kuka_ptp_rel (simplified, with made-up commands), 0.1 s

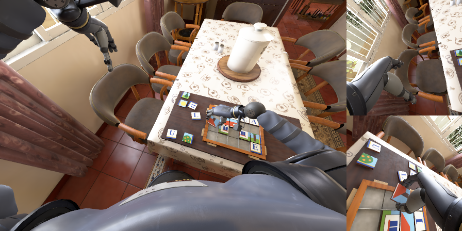R joints -16 59 -2 118 69 -49 -23, 404 -303 72, 5 4 -100, 74 67 6, 51, tips 15 13 124, 24 78 126, 6 79 125, -10 42 56, -22 42 50. L joints 97 38 -69 109 68 -98 64, 539 130 420, 0 0 -100, -100 0 0, 96, tips 15 12 123, 21 -106 124, 4 -106 125, -13 -107 122, -28 -104 102. Torso joints 715. Base. Camera 118 -13 653, 53 -10 -84, -18 -98 0

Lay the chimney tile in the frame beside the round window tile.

R: PTP_REL {A1 -4.33, A2 1.03, A3 4.70, A4 -2.60, A5 7.09, A6 -0.23, A7 -8.60}
R: GRIP(36.2)
